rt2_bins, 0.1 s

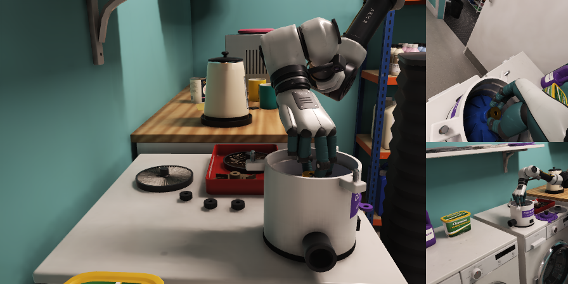R 533 -326 125, 0 0 -100, 83 56 0, 19, tips 16 27 124, 24 59 125, 6 64 125, -10 43 56, -22 42 51. Base. Camera 1133 -267 354, -89 -35 -28, -36 93 -3

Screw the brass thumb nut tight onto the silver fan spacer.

0 128 128 126 128 128 128 242 128 128 128 128 128 128 128 128 128 128 128 128 128 128 128 128 128 128
